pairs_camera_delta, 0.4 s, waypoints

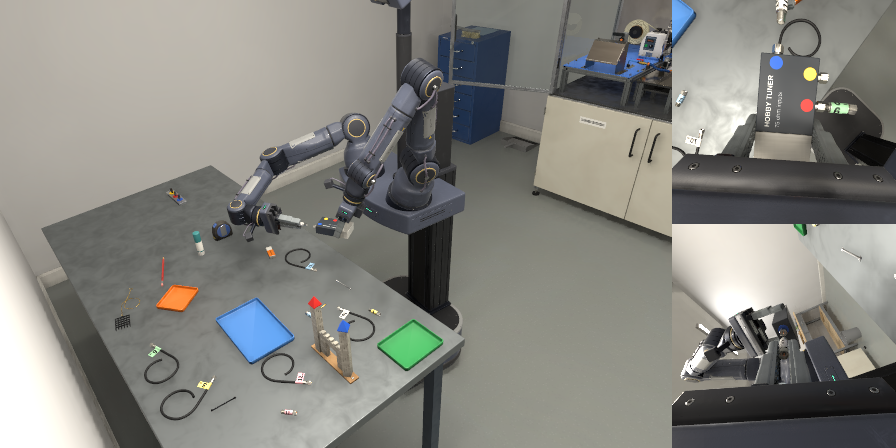R -128 -2 1644, 94 17 -30, 13 62 77, 11. L 17 14 1608, -28 73 62, 35 -53 78, 60. Base. Camera 1070, -8 -83 -55

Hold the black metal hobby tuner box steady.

R: position x=+10 y=+2 z=-3 rotation rx=+0.0 ry=+0.2 rz=+0.2 grip=-11 | L: position x=-1 y=-1 z=+0 rotation rx=+0.1 ry=-0.1 rz=-0.1 grip=-10 | base forward=+0 left=+0 turn_left=+0.0
